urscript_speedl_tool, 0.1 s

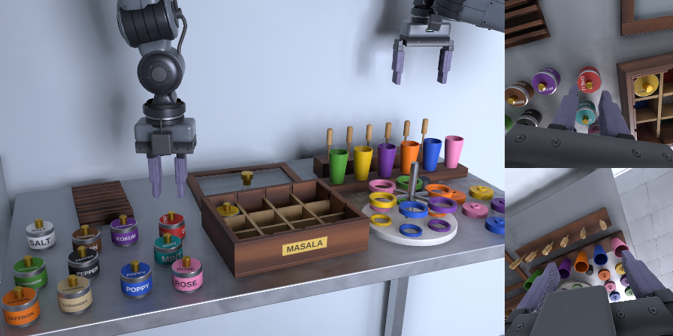R 376 262 1198, 0 100 0, 100 0 8, 94. L -143 383 856, 0 100 0, 100 0 -3, 32. Base. Camera 479, 0 37 93, 100 0 0

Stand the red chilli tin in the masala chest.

speedl(in_tool([0.000, 0.000, 0.000, 0.00, 0.00, 0.00]), a=5) # right
rq_move(0) # right
speedl(in_tool([0.000, -0.001, 0.065, 0.00, 0.00, 0.00]), a=5) # left
rq_move(169) # left
set_base([0.000, 0.000, 0.00])
